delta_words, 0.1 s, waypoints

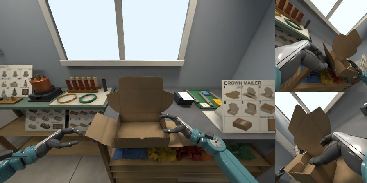R 135 382 341, -100 4 -2, -2 -12 99, 69, tips 23 7 125, 21 91 125, 8 91 125. L -278 389 268, 98 15 9, 10 0 -100, 26, tips 15 -26 125, 21 -67 126, 4 -67 126. Base. Head 0 29. Camera 1259, 0 48 88, 100 0 0

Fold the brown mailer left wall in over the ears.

R left 1 down 12 away 1 tipnear 2 open 5t492497499i500499500m496501500 L right 32 down 6 near 1 tipaway 0 close 1t500500500i500500500m500500499 B500500500 E501503
